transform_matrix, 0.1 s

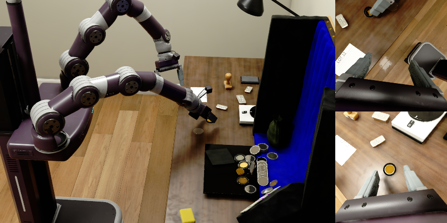R 628 191 43, 44 49 -75, 75 -67 0, 62. L 458 314 113, 22 -38 -90, -87 -49 0, 94. Camera 616 -1514 1285, -8 81 -58, 100 9 -1
right matrix: 0.500 0.746 0.439 0.628 0.562 -0.665 0.491 0.191 0.658 0.001 -0.753 0.043; gripper: 0.062
left matrix: 0.441 -0.870 0.218 0.458 -0.784 -0.493 -0.377 0.314 0.436 -0.005 -0.900 0.113; gripper: 0.094

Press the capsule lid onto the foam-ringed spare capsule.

right matrix: 0.527 0.735 0.427 0.605 0.566 -0.678 0.468 0.156 0.634 -0.005 -0.773 0.045; gripper: 0.067
left matrix: 0.441 -0.870 0.220 0.458 -0.785 -0.493 -0.375 0.314 0.435 -0.008 -0.901 0.113
